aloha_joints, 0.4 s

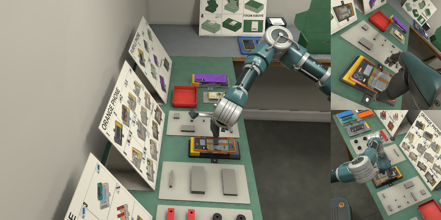R joints 116 17 -117 101 93 -101 152, 509 -64 64, 2 -2 -100, 25 -97 2, 86, tips 15 -4 124, 24 96 126, 6 97 125, -10 40 66, -21 39 59. Torso joints 559. Base. Camera 379 825 833, 27 -76 -59, -94 -33 -2
[2.022, 0.289, -2.047, 1.766, 1.622, -1.765, 2.656, 0.89, 0.015, -0.004, 0.124, 0.024, 0.096, 0.126, 0.006, 0.097, 0.125, -0.010, 0.040, 0.066, -0.021, 0.039, 0.059, 0.559, 0.000, 0.000, 0.000]

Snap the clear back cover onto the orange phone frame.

[2.115, 0.233, -2.060, 1.953, 1.457, -1.782, 2.695, 0.88, 0.015, -0.003, 0.124, 0.024, 0.096, 0.126, 0.006, 0.097, 0.126, -0.010, 0.040, 0.066, -0.021, 0.039, 0.060, 0.559, 0.000, 0.000, 0.000]
